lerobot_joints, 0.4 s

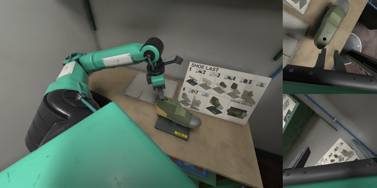R joints 11 31 -3 130 -145 38 48, 607 -242 380, 91 40 7, 34 -67 -66, 110. L joints 44 65 -35 135 -91 93 16, 419 260 274, 9 -28 -96, -70 -70 14, 21. Torso joints 725. Base. Head 47 49. Camera 107 58 692, 44 48 -76, 73 -68 0
{"right_j1.pos": 11.5, "right_j2.pos": 30.6, "right_j3.pos": -3.2, "right_j4.pos": 129.6, "right_j5.pos": -145.4, "right_j6.pos": 38.1, "right_j7.pos": 47.7, "right_grip.pos": 100, "left_j1.pos": 43.5, "left_j2.pos": 65.4, "left_j3.pos": -34.9, "left_j4.pos": 134.9, "left_j5.pos": -91.3, "left_j6.pos": 93.4, "left_j7.pos": 16.2, "left_grip.pos": 19, "t1.pos": 724.5, "forward.pos": 0.0, "left.pos": 0.0, "turn_left.pos": 0.0, "pan.pos": 47.3, "tilt.pos": 49.1}

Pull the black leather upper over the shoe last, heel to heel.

{"right_j1.pos": 11.5, "right_j2.pos": 30.5, "right_j3.pos": -3.2, "right_j4.pos": 129.4, "right_j5.pos": -145.5, "right_j6.pos": 38.1, "right_j7.pos": 47.7, "right_grip.pos": 100, "left_j1.pos": 28.9, "left_j2.pos": 93.0, "left_j3.pos": -30.0, "left_j4.pos": 135.9, "left_j5.pos": -78.5, "left_j6.pos": 72.9, "left_j7.pos": 11.0, "left_grip.pos": 26, "t1.pos": 724.6, "forward.pos": 0.0, "left.pos": 0.0, "turn_left.pos": 0.0, "pan.pos": 47.3, "tilt.pos": 49.1}
